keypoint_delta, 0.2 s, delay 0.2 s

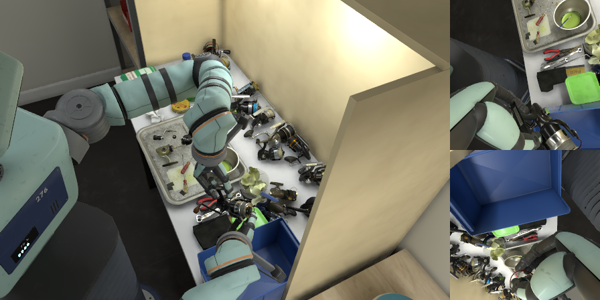R 55 670 403, 45 12 88, -49 86 13, 12, tips 12 29 102, 17 49 103, 4 57 104. L -1 632 435, 50 80 -35, 72 -60 -36, 17, tips 12 -24 104, 13 -70 106, 6 -38 53. Camera 921, 0 75 66, 100 0 0

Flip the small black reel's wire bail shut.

R499504501498506499503489499t501502500i500498500m500494500 L499500500490508505512490495t502492499i500505500m500500500
